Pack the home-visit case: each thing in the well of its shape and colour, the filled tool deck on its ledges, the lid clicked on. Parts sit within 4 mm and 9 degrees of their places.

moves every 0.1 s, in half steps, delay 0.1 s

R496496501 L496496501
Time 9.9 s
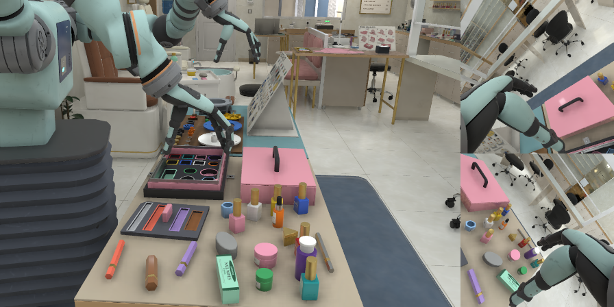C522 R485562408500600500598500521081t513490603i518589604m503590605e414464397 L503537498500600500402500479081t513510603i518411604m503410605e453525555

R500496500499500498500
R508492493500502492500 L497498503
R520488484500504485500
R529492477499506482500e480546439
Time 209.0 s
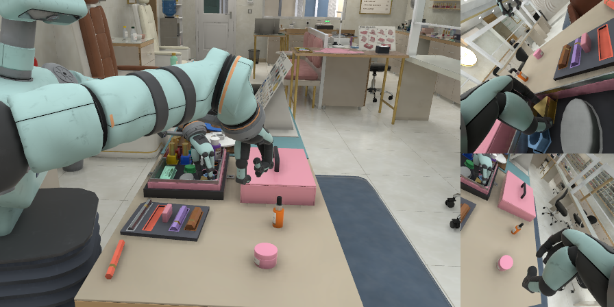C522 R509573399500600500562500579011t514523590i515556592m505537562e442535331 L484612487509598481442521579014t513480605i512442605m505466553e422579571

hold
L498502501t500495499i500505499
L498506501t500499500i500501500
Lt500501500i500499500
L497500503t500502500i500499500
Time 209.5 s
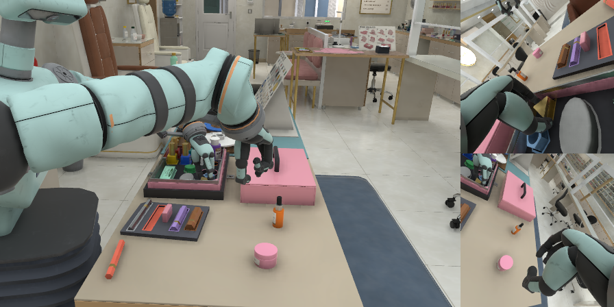C522 R509573400500600500562500579011t514523590i515556592m505537562e442535331 L484613487509598481442520579014t513481605i512441606m505466553e422580571

L497498503t500503500i500498500
L497496503t500504500i500498500
L496482501t500506500i501496500m500499504
L498466499t500506500i501497500m500499506
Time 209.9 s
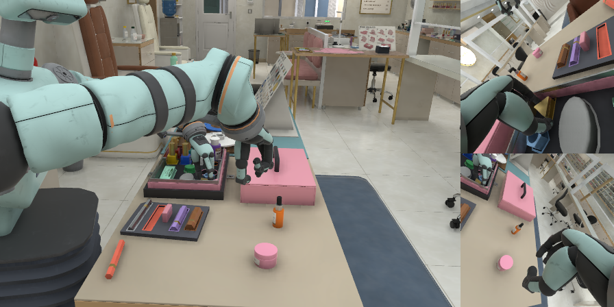C522 R509574399500600500562500579011t514523590i515556592m505537562e442535331 L484613487509598482442520579017t513482604i512438606m505466553e422579572

L507450490500496500500t500502500i501499500m501499506
L522440477502492501500m501499505
L542440457505488503500t500499500m500499503
L558446440507482504500m500499502
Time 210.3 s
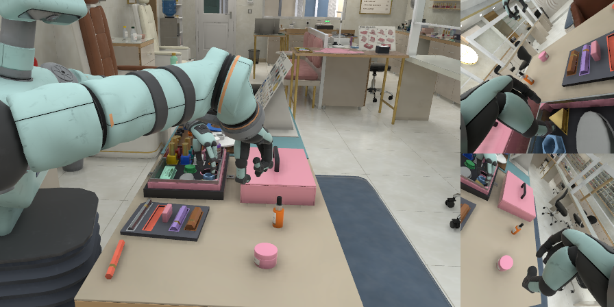C522 R509573400500600500562500579011t514523590i515556592m505537562e442535331 L486603485509598483440519577023t513486604i513436606m505465560e427574570

L569458428508478506500
L573470423508476506500
L575480422509476504500
L575486422509476504500
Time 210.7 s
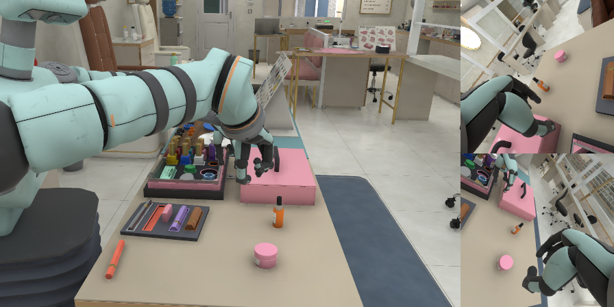C522 R509574399500600500562500579011t514523590i515556592m505537562e442535331 L501594470506599490428511568023t513486604i513436606m505464562e445566554

L574492423507476504500
L570498426507478504500
L563504436506480505500
L550510450505482503500
